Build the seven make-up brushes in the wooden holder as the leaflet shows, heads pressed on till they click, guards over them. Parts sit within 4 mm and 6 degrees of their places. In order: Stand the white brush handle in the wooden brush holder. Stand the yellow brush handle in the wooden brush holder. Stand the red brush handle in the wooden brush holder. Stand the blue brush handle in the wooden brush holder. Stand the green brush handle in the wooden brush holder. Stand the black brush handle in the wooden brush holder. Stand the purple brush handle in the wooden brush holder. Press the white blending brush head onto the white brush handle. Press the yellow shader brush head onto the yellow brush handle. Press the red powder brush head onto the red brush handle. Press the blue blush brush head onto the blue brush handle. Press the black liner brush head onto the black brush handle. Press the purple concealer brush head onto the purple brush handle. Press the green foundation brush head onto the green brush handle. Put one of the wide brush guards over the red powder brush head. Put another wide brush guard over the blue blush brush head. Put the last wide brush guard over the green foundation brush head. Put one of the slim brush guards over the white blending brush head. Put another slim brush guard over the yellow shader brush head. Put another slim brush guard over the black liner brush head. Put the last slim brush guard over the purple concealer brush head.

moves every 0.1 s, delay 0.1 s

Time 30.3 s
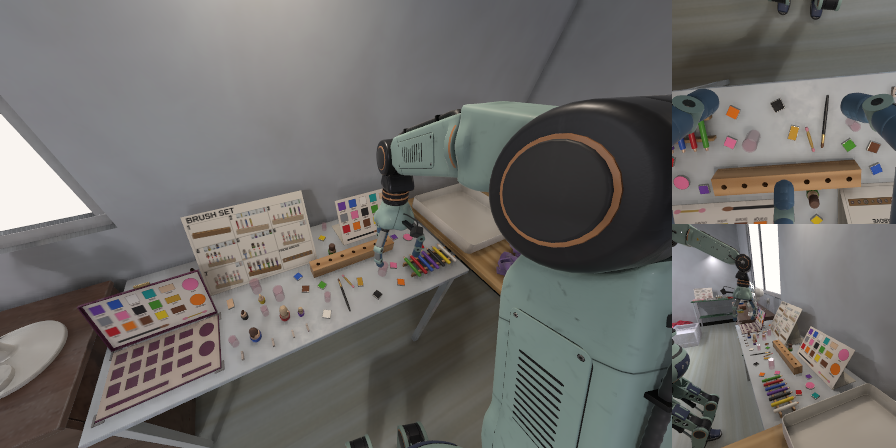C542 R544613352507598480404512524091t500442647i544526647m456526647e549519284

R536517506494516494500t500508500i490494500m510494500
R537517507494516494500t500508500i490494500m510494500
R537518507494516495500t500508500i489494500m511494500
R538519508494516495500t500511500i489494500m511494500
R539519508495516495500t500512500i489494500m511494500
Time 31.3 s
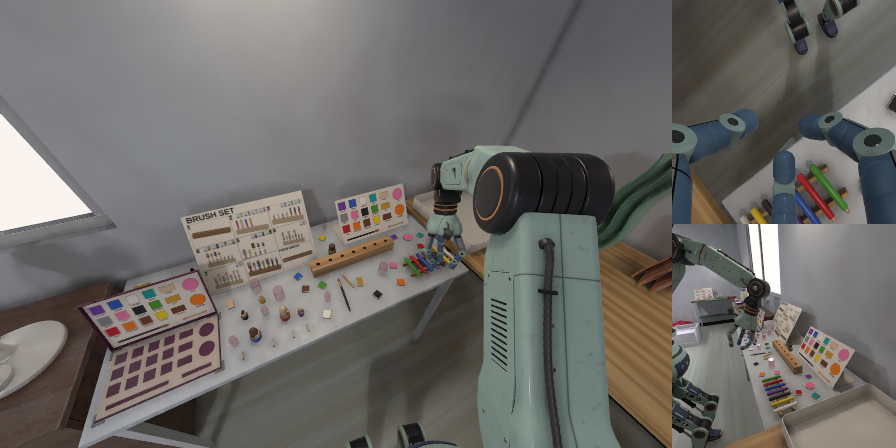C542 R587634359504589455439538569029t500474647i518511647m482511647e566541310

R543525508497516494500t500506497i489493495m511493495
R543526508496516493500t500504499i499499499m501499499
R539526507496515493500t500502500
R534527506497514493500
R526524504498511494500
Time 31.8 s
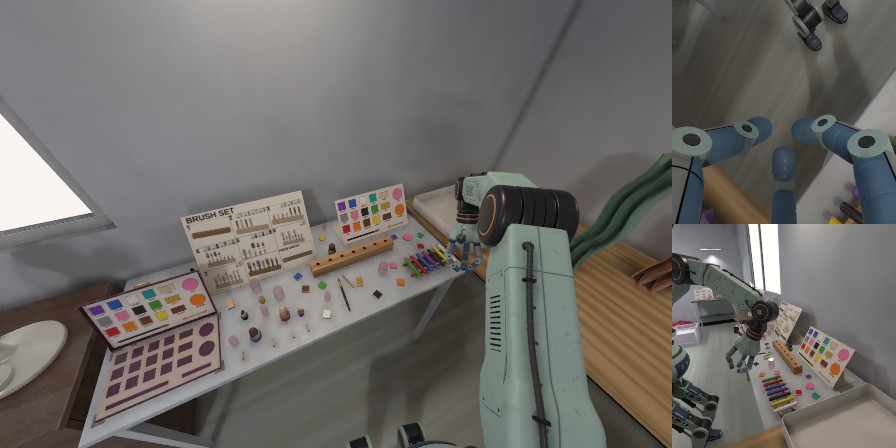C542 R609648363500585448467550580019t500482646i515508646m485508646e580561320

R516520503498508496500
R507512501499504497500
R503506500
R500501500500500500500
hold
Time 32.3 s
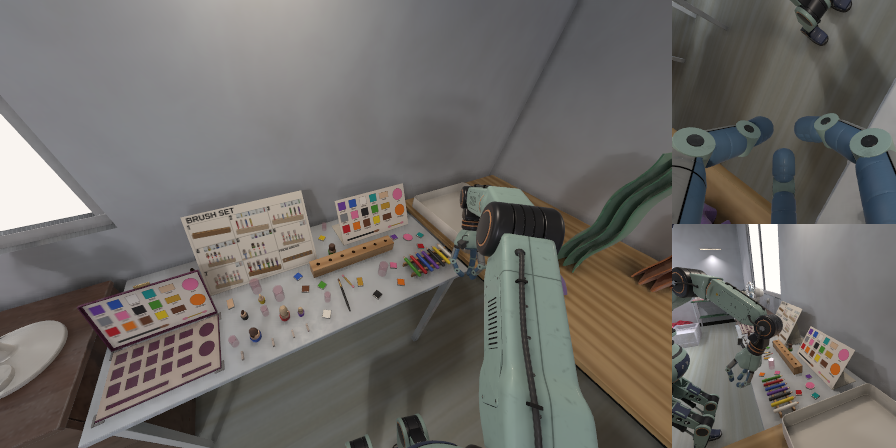C542 R613654363499584446475553581020t500482646i516509646m484509646e584568323

hold
B504497504
B514491515
B528484528
B540478540
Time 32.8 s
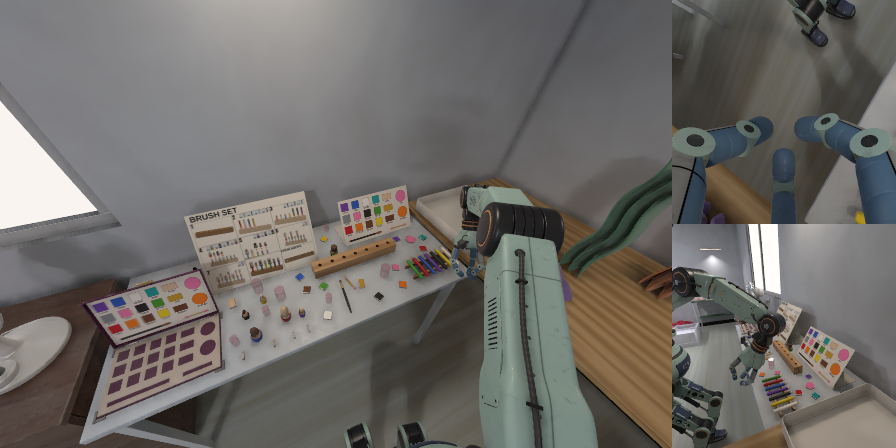C541 R613653364499584446475552582020t500482646i516509646m484509646e584568324

B546474546
B547474547
B543476543
B533481534
B520488521
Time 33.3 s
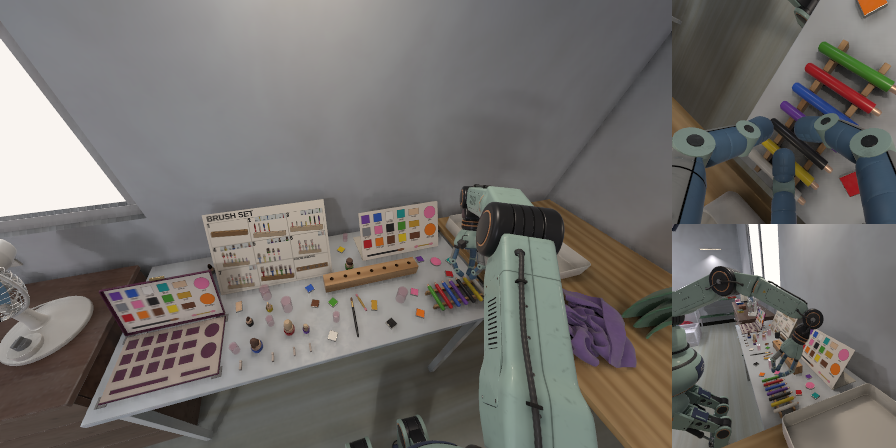C542 R613654363499584445475553581020t500482646i516509646m484509646e583568319

hold
hold
hold
hold
R501501502
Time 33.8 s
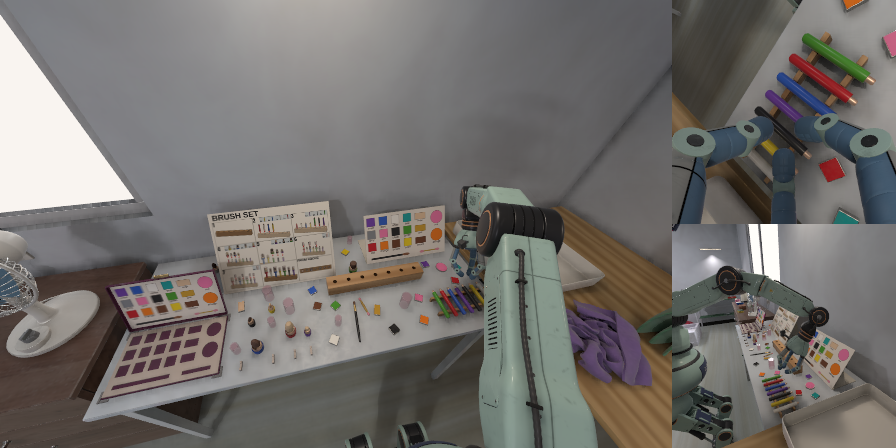C542 R613654363499584446475552581020t500482646i516509646m484509646e584568323

hold
hold
hold
R510504503500500498500t500502500i499500500m501500500
R521509506500500496500t500503499i497499499m503499499
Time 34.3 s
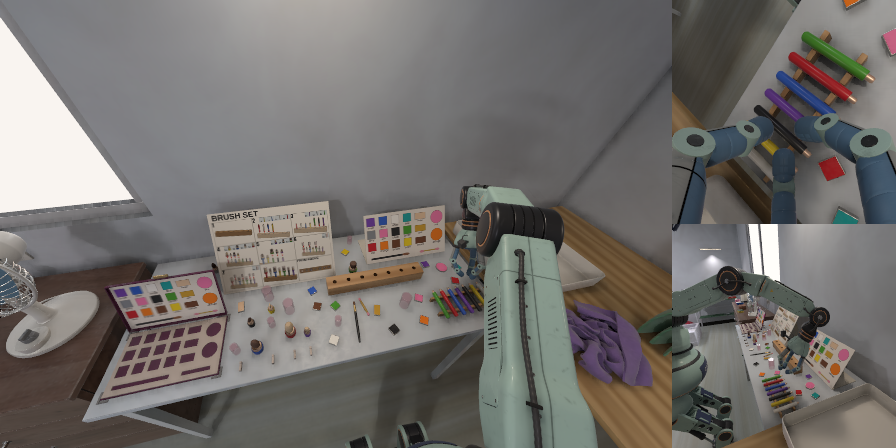C542 R615654364500584446476553581019t500482646i516509646m484509646e584569323

R531516508501500494500t500508496i490494495m510494495
R537521509502500493500t500502499i497498499m503498499
R535525508502500494500t500506497i492495496m508495496
R528526507502500494500t500498501i502501501m498501501
R518524505t500504499i495497498m505497498
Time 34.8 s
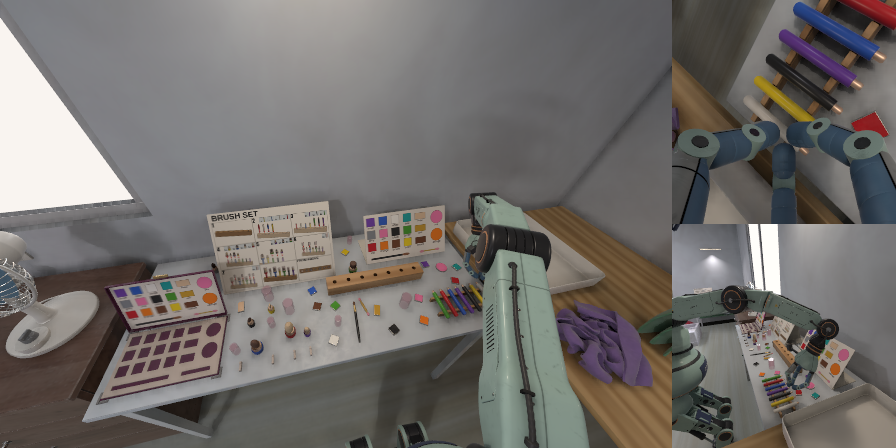C542 R632666368509585448482553583003t500489644i508505643m492504643e592588325

R508518503501499498500t500495503i506504504m494504504
R502510501
R500504500500500499500
hold
hold
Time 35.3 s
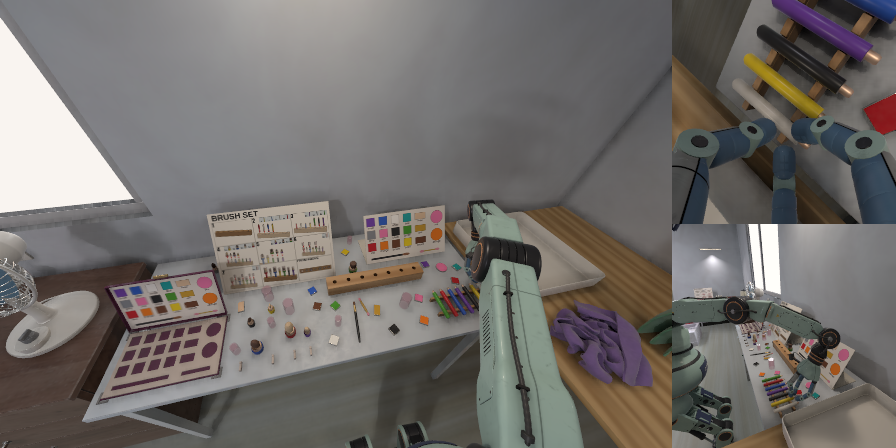C542 R634671369511585448483553583015t500484646i513508646m487508647e593593325

R504505500
R508511499500501500500
R506512499
R503509500
R500507500
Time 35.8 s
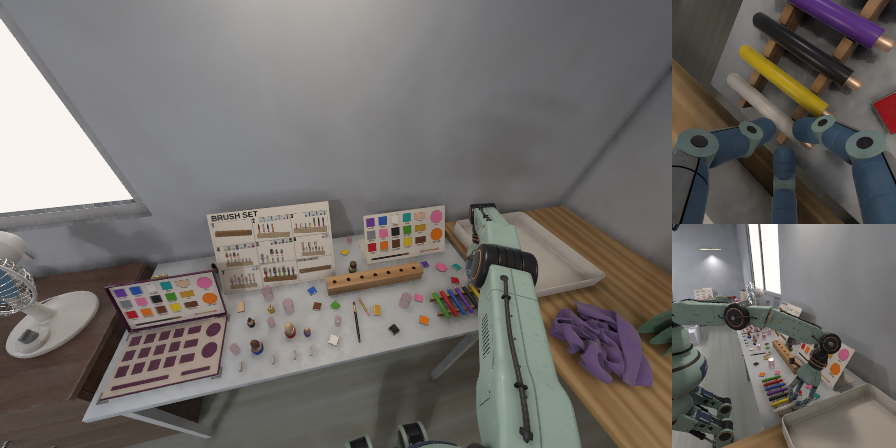C542 R637675368510585448483553583016t500484647i514508647m486508647e594600325

R500507500
hold
hold
Rt500505500i496497500m504497500
hold
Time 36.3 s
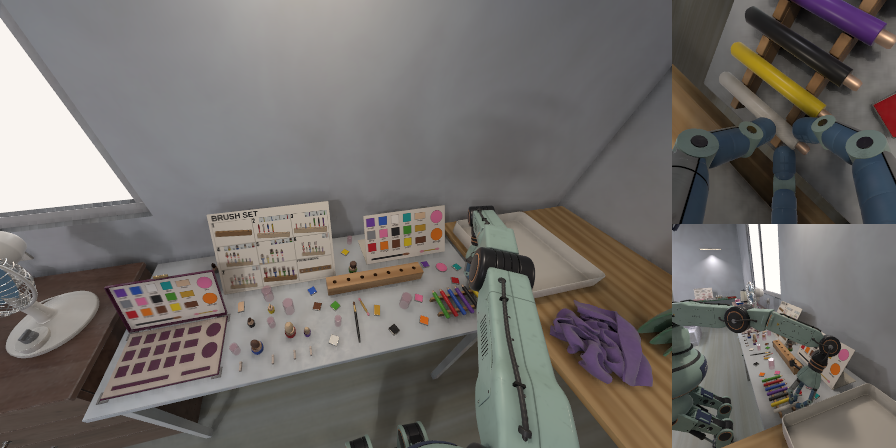C542 R637677368510585448483553583016t500484647i514508647m486508647e594602325

Rt500505500i495497500m505497500
Rt500505500i499500499m501500499
Rt500505500i500501499
Rt500505500m500501499
Rt500501500i497499499m503499499
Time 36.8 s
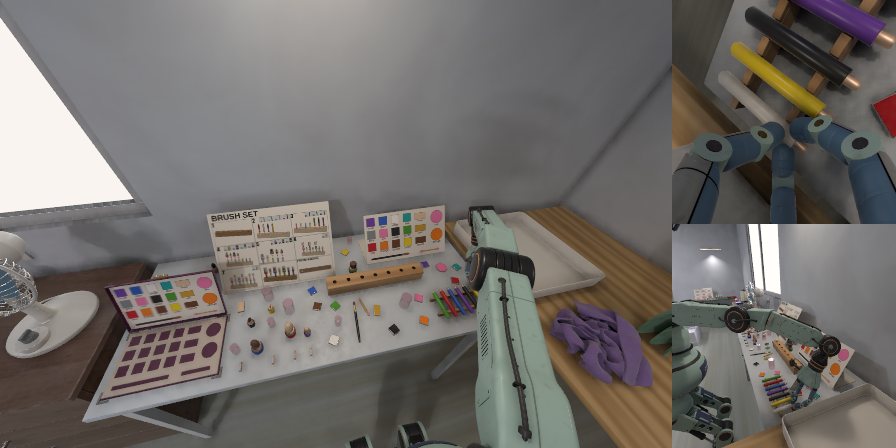C542 R637677368510585448483553583008t500493647i513507647m487507647e594601325

Rt500503498i492496497m508496497
Rt500504497i490495496m509495496
Rm509495496
R500500500t500503498
R500497500t500504498i491496495m510496495
R500494500i490496495m511496495
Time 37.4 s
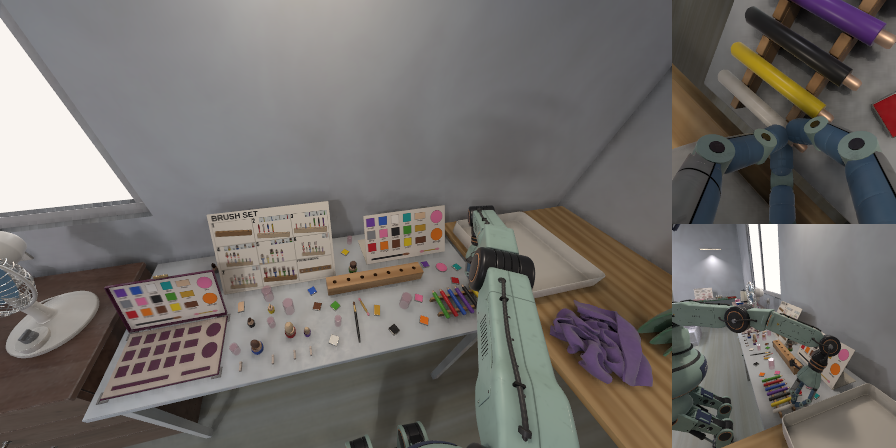C542 R637677368510585448483553583002t500495645i510504646m489504646e594601325

R500489500t500505497i488495494m512496494
R500486500t500505497
R500484500
R500487499
R500493500
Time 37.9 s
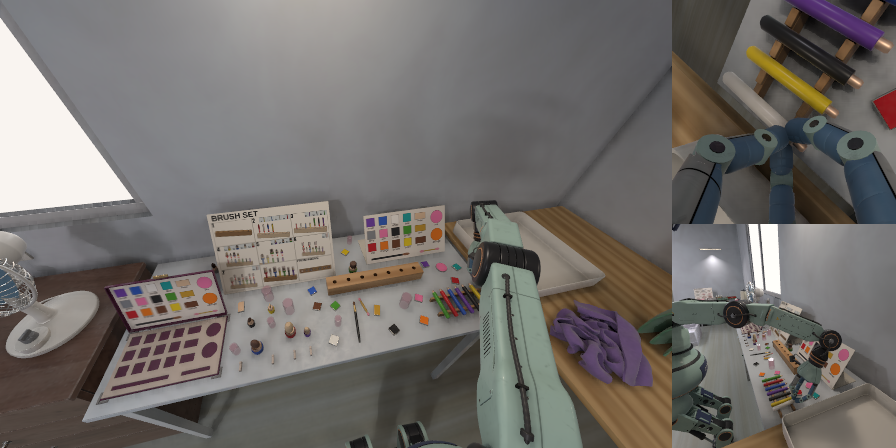C542 R637671368510585448483553583001t500496645i511503646m490504646e594596325

R500498500
hold
hold
R489496500504499499500
R475491500508497497500
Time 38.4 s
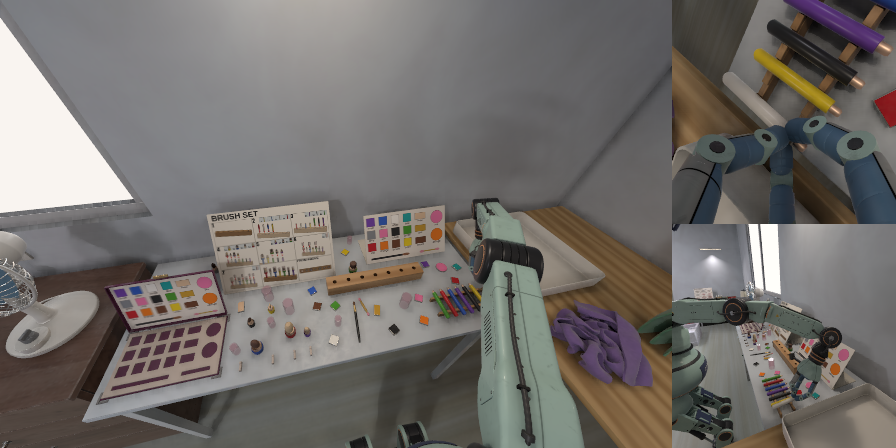C542 R637669368510585448483553583001t500496645i511503646m490504646e594594325

R460484499512495496500
R451483498514493497500
R448482496515493498500
R448483496516494499500
R447483497517494501500
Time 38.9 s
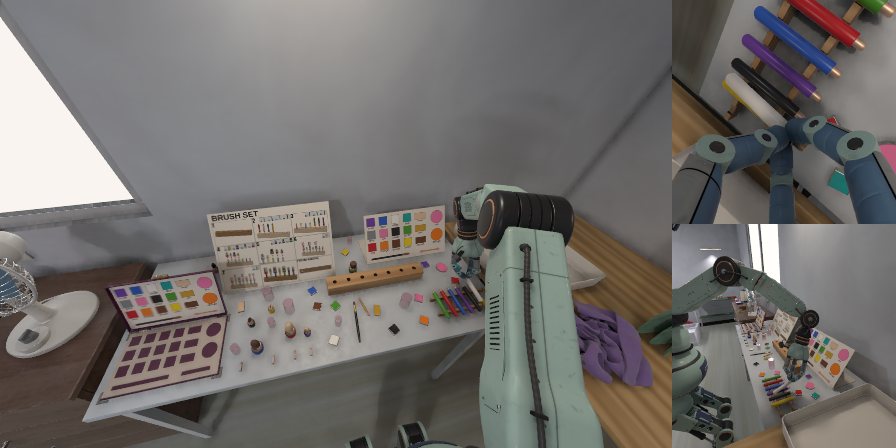C542 R616662369520593469478535591001t500496645i511503646m490504646e578556319

R449484497517494502500
R449484497517494502500
R449485497517495503500
R450485498518495504500
R452486498518495505500
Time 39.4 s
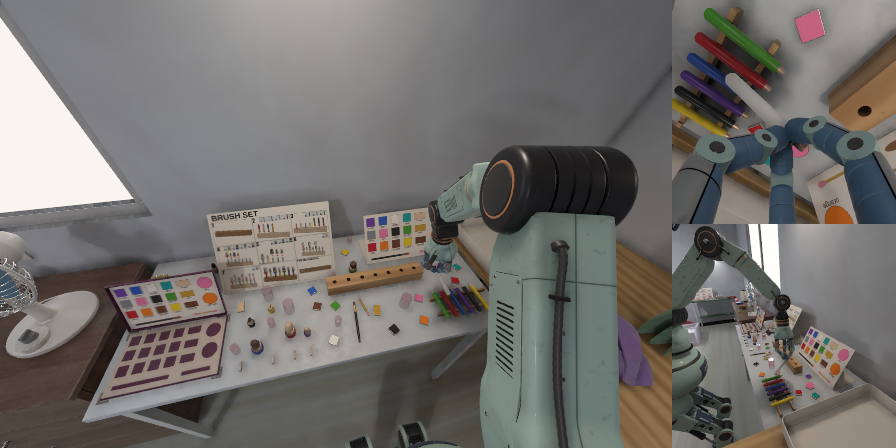C542 R585652368519598507466500594001t500496645i511503646m490504646e560529300

R452487498517495506500
R452488498517494506500
R453489498516495507500
R453489498516495509500
R453490499516495510500
